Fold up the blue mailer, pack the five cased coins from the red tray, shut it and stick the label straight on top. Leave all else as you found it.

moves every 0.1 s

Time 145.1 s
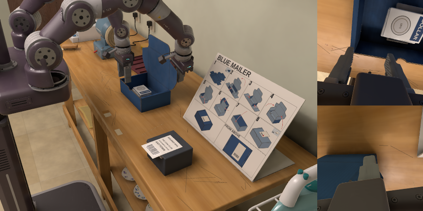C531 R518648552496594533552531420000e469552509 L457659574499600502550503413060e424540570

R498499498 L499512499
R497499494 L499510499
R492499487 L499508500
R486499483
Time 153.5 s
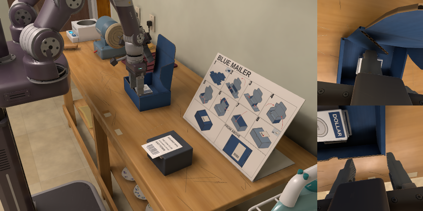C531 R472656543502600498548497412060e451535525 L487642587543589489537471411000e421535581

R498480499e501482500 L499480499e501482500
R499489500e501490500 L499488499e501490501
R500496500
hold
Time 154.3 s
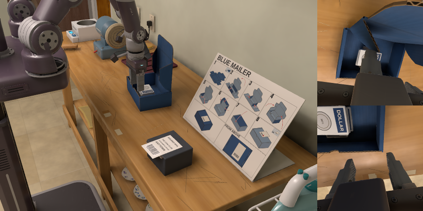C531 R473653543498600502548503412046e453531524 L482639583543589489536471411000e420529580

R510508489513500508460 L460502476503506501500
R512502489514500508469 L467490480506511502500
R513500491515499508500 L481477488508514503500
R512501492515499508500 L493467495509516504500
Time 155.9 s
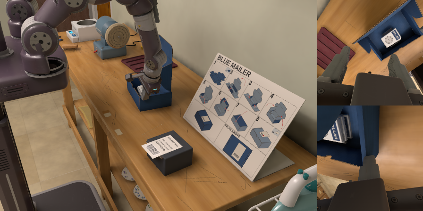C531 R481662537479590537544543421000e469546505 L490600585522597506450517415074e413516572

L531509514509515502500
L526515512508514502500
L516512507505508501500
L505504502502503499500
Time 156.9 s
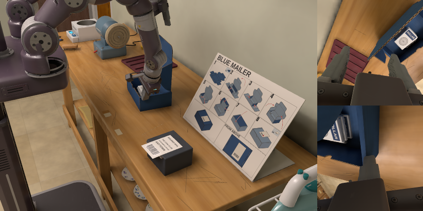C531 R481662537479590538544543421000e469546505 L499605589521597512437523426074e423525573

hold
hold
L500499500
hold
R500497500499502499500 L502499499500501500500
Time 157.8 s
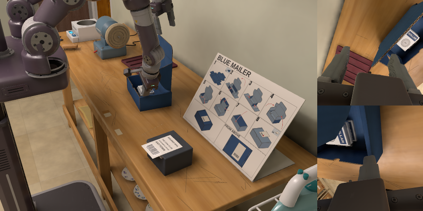C531 R481658539484591539533542416000e467542506 L504605588522597509430522433074e426529574

R498499505500506500500 L509500497500507499500
R499501501 L507501497500505500500
R499504500 L503500498500503500500
R499506500
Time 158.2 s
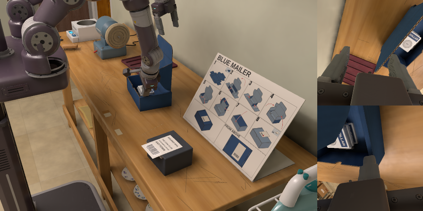C531 R481659540485590540530543415000e466542506 L507606588522597508425522437074e428532574

R498507500
R498507500
R499507500
R499508500
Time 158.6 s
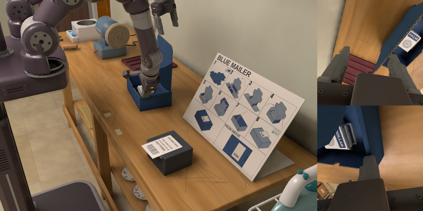C531 R481661540486590540531543415000e467544506 L507605587523597508425523437074e428532574

hold
hold
hold
L502504502
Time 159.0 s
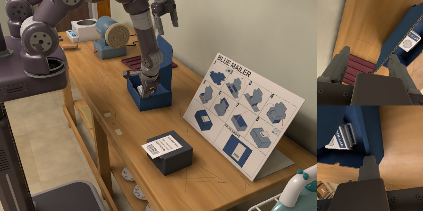C531 R481661540485590541531543415000e467545506 L507606588523597508425523437074e428532574

L504508502
L503509501
L501507500
L496505499
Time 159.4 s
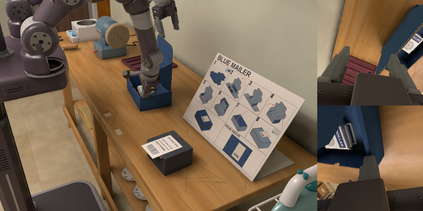C531 R481661540485590541531543415000e467545506 L508609588523597508425523437074e429535574

L490503497
L483503494501499500500
L477504492
L474508491
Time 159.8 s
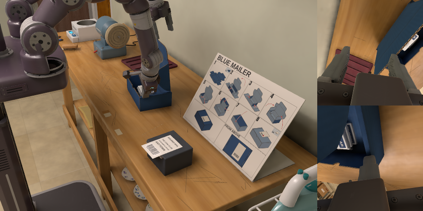C531 R481661540485590541531543415000e467545506 L500610585523597509426524437073e425528573

L475511491
L476517492
L478522492
L482527494
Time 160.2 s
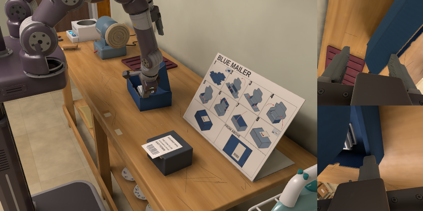C531 R481661540486590541531543415000e467545506 L490615582523597508426523437074e420522571

L488528496
L493526498
L497524499
L501522501
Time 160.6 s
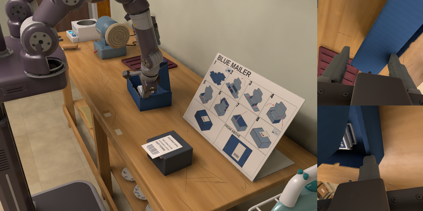C531 R481661540485590541531543415000e467545506 L487625581522597508426523437074e422524571

L505519502500501500500
L508516501502507500500
L507513499503512500500
L505508498503509500500
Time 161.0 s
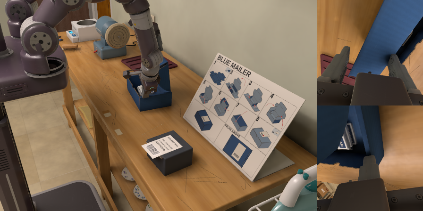C531 R481661540485590541531543415000e467545506 L490631581523597508420523444074e425529571

hold
hold
hold
L492506494501506500473
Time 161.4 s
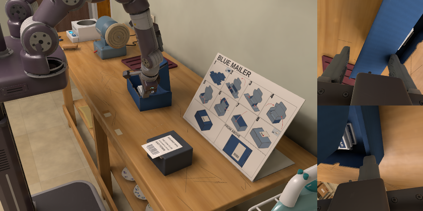C531 R481661540485590541531543415000e467545506 L490632580523597509418524448074e426529571

L485511488503513501500
L481517487503515503500
L481522488502513505500
L483526491500508505500
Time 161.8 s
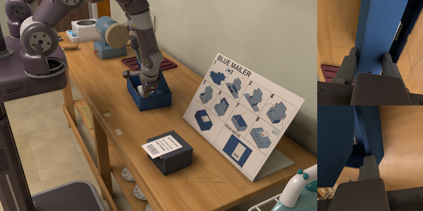C531 R481661540485590541531543415000e467545506 L482639575520598508409521466047e426529568

L486528494499503505508
L488530496498501505500
L492528497498500505512
L494523498499500504500
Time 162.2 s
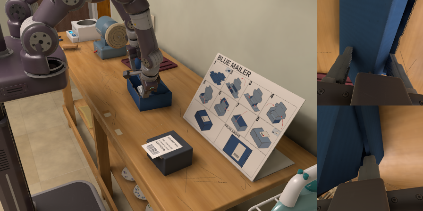C531 R481661540485590541531543415000e467545506 L478649574514599505407515467065e430536568

L496518499499500503500
L496513499499500503500
L493511498499500503497
L486507495499500503500
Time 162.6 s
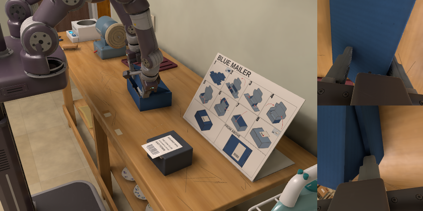C531 R481661540485590541531543415000e467545506 L476655573512599505407513467066e432539568

R500505499 L478505493498500504503
R504492492497500499500 L481508494498500504500
R510479484494500498500 L488513496499500504500
R518472478492500496500 L493514498
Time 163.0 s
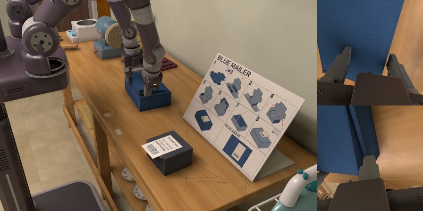C531 R485655536487592536531538413000e467540505 L470659571507600503406507466069e432540568

R522476473489500495500 L495511499499500503500
R524480471488500495500 L497508499499500503500
R524483472488500496500 L498507500
R516490482492500497500 L499506500500500501500
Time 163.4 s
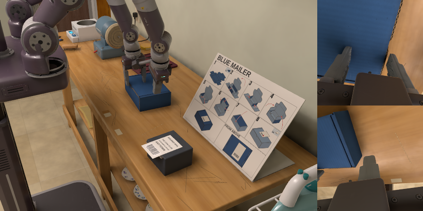C531 R495647524493597521533523408000e466532501 L470662571504600502406505466068e433543568

R506496493496500499500 L499504500
L499502500
hold
hold
hold
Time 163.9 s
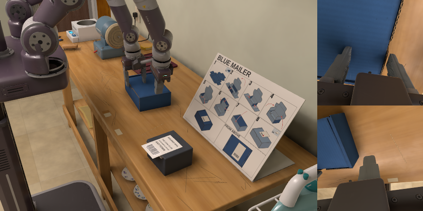C531 R495647523493598519533521408000e466532501 L470663571504600502406505466068e434544568

hold
hold
R499500501
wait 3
R503493490498494495500 L499491500
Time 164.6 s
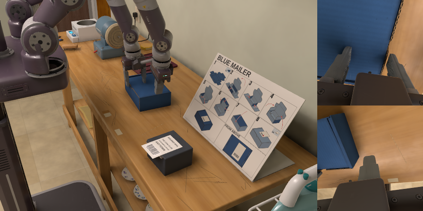C531 R495647524493598519533521408000e466532501 L470663571504600502406505466068e434544568

R507487481496489491500 L499480501499500501500
R506487480495489491500 L498472503499496501500
R503491484495492493500 L497472506498491501476
R503493486495493494500 L497478509497486501500
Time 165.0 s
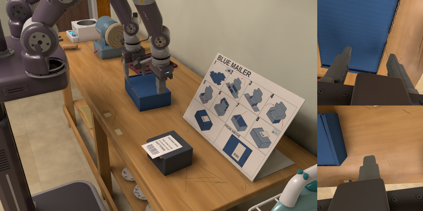C531 R498643516502599513548511413000e463527498 L469653572503600501408503460064e430537569

R504493486495492493530 L497485511497483501500
R504492481494490492500 L497489512497481501500
R503491475493487490500 L497491513497481501500
R502492471494486490500 L496493514497482502500
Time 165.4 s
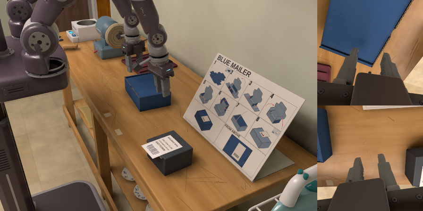C531 R500640508512599506561498421030e460523495 L469648577502600497422499437044e428533573

R502493470495486490500 L496494515497482502500
R501494469495486491500 L496495515497482501500
R500496469495486491500 L496496516498482501500
R499497469495486491500e491499482 L496496515498482501500e499499506
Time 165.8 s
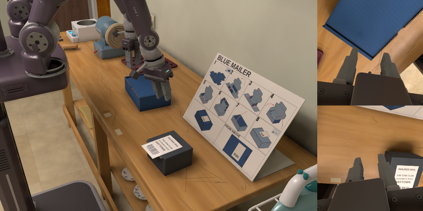C531 R501638497523597504573485434030e457520488 L467646582501600493439495421044e426532579

R500496468494486491500e480505482 L496496515497482501500e500499506
R500496467492485491500e470510482 L495497516497481501500e498499514
R499496467491485492500e469512483 L495497516497481501500e497500513
R498496467492486493500e481506484 L495497516497482501500e497501513
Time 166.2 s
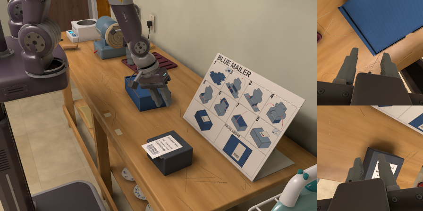C531 R501638482537593501584467456030e448523481 L466645590502599489467490406044e425532584

R497497467494486493500e494500481 L496497516497482501500e497501512
R496497467498486492500 L497497515497482501500e496501512
R493498469503487491500 L496497515497482501500e496501511
R491499476504489491500 L496497515497482501500e496501512
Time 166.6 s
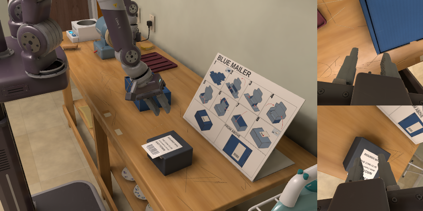C531 R500637469547588507586456475030e448522470 L465644596503599485494486401044e423532589

R491499483504492492500 L496496515497482501500e496500511
R491499487503493493500 L495496516497481501500e496501511
R490499487503493492500 L496497517497481501500e495501512
R486500483500490491500 L496497516497482501500e495500510
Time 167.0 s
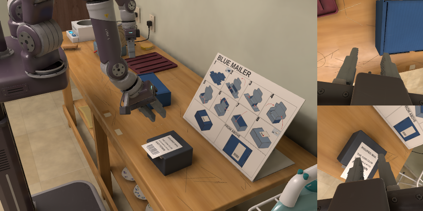C531 R496637462555581518583447482030e447524460 L463642603506598482522481404044e421532594

R481501479497488490500 L496497514498484501500e495500510
R477501478496487489500 L497497509499489501500e497500505
R476501479496487489500 Le499501502
R476501480497487489500
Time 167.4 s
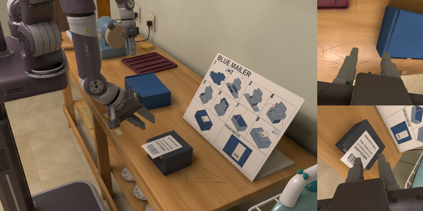C531 R488637453563573525576435500030e440528447 L463642607508598481537480409044e419531597

R476502480497487489500
R476505480496487489500
R478509482496487489500
R483516486496487490500
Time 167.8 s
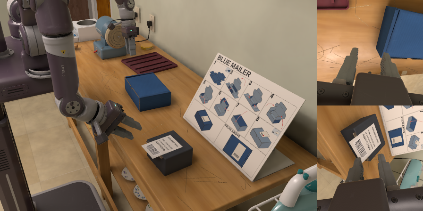C531 R479639446568565534564425516030e432535434 L463642607508598481537480409044e420532597

R491523491496487490500
R503531499497491493500
R511536506498495496500
R509524507
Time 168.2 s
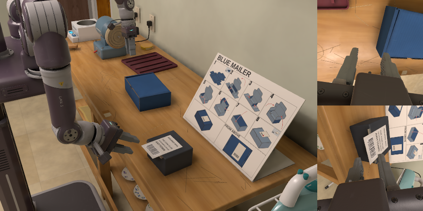C531 R478650443570558543550418529030e433551425 L463642607508598481537480409044e420532597

R503508503
hold
hold
hold
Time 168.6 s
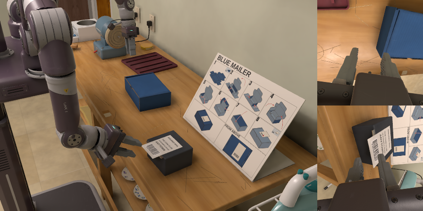C531 R479655444570558543549418530030e434553425 L463642607508598481537480409044e419532597

hold
R500499500
hold
hold
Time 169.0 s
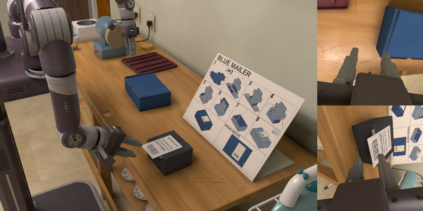C531 R480655444570558542550418530030e435553425 L463642607507598481537480409044e420532597

hold
R512506505
R523512509
R521509510
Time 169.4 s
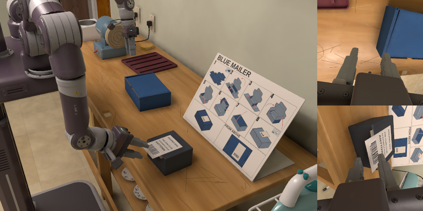C531 R486658446569558543550418530030e439556427 L463642607508598482537480409044e419532597

R513502508500500499500
R509499507
R508498506500500500482
R505496504
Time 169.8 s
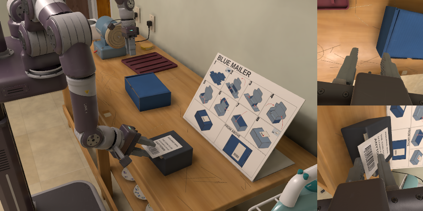C531 R491658449570558543549418530014e444557430 L463642607508598481537480409044e419532597

R501494501
R499495501
hold
hold
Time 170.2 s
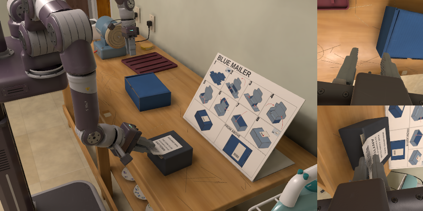C531 R491657449570558543550418530012e444556431 L463642607508598481537480409044e419532597

R499499500500500499488
hold
hold
hold
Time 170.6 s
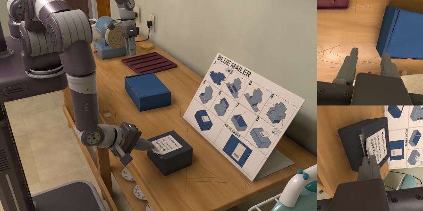C531 R491657449570557543548418530000e444556430 L463642607508598481537480409044e420532597

hold
hold
R500494501
R503487502
R506478504
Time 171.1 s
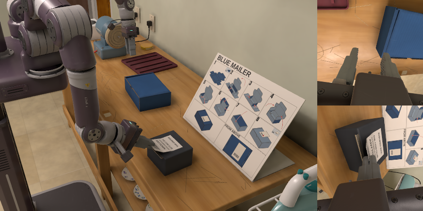C531 R492653450570557543549418530000e444553431 L463642607508598482537480409044e420532597

R508472505
R506465505
R506462507500500500500
R511470521
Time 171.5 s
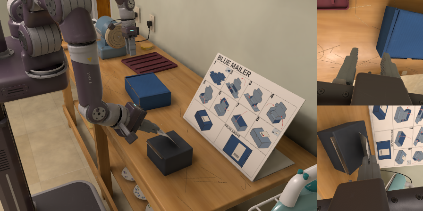C531 R496639453570558542549418530000e443540438 L463642607507598481537480409044e420532597

R517480537500501500500
R519486545500502500500
R517488548
R513490549501501499500
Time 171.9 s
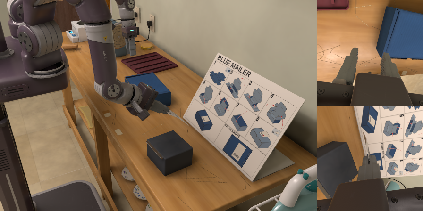C531 R503634472571558540551419529000e448534453 L463642607507598481537480409044e420532597

R510492550501502499500
R506494551500502499500
R504496552500502499500
R501498552
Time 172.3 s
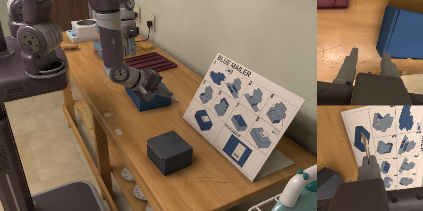C531 R506632491572558538551418527000e451531471 L463642607508598482537480409044e419531596

R498499551500501500500
R495500551500502500500
R492501551
R489502551501502500500
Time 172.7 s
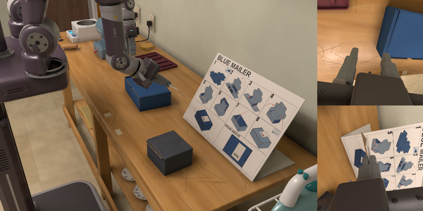C531 R505632513573558536551418526000e450532489 L463642607508598481537480409044e419531596

R485502549
R480502548500501500500
R476503546500501500500
R473503544500502500500
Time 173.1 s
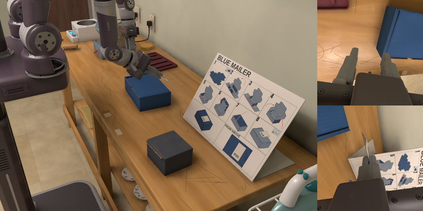C531 R496634535574558534553418524000e444533506 L463642607508598481537480409044e419531596

R471503543
R469504542500501500500
R469504540500501500500
R469503540501502500500
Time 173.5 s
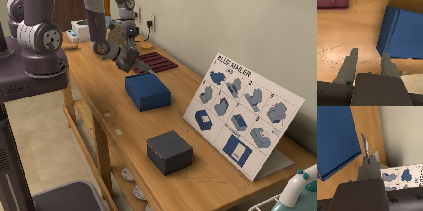C531 R485636551575558532553418523000e433535521 L463642607508598481537480409044e419531597

R470503537
R481502524
R493501508500500500500
hold
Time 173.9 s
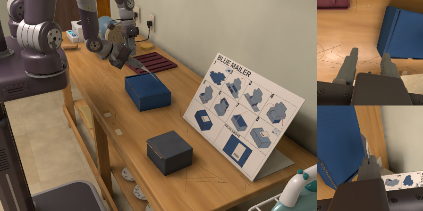C531 R477637562576557531553418522000e426537529 L462642607508598481537480409044e419531597

R500499498
R500500499
R503506500
R506512501
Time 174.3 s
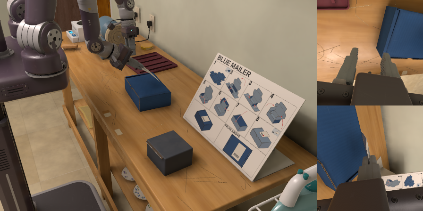C531 R478639562576558531553418522000e427538530 L462642607508598481537480409044e419531597

R508515501
R507516501
R500516499
R493516496
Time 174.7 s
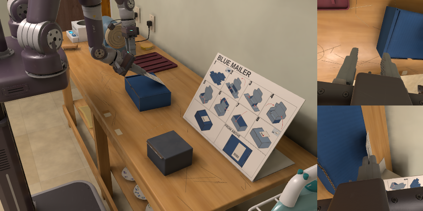C531 R479646563576557531553418522000e430545532 L463642607508598481537480409044e419531596

R489516495
R489516495
R490516496
R493516496
